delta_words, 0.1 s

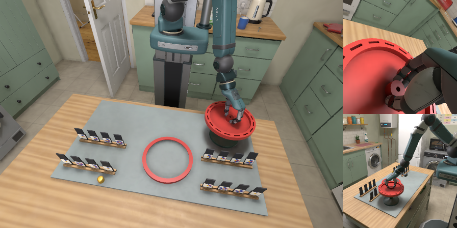R 285 531 505, -3 100 -1, 53 0 -85, 24, tips 15 27 124, 21 66 125, 3 66 125. Base. Camera 1479, 3 72 69, 100 -5 0

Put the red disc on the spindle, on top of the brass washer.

R right 8 down 12 tipaway 0 close 15t500519494i499488496m501493497 B500500500
